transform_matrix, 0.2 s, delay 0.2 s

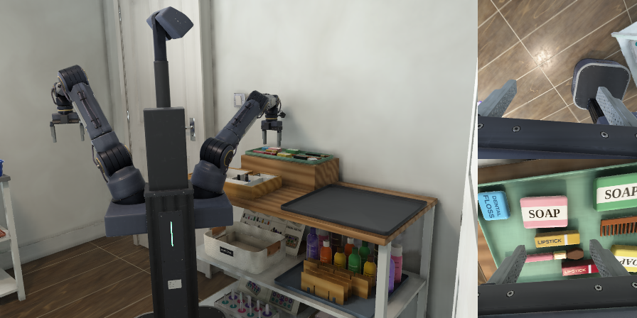R 523 -561 181, 0 0 -100, -81 -58 0, 87. L 400 436 275, 0 0 -100, 0 -100 0, 110. Base. Camera -1534 2 552, 96 -18 -21, -19 -98 -2
right matrix: 0.581 -0.814 -0.002 0.523 -0.814 -0.581 -0.001 -0.561 -0.001 0.002 -1.000 0.181; gripper: 0.087
left matrix: 1.000 0.000 -0.002 0.400 0.000 -1.000 0.000 0.436 -0.002 0.000 -1.000 0.275; gripper: 0.110
base: 0.000 0.000 0.000

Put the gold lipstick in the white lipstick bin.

right matrix: 0.582 -0.813 0.001 0.523 -0.813 -0.582 -0.006 -0.560 0.005 0.003 -1.000 0.170
left matrix: 1.000 0.000 -0.001 0.400 0.000 -1.000 -0.001 0.436 -0.001 0.001 -1.000 0.275
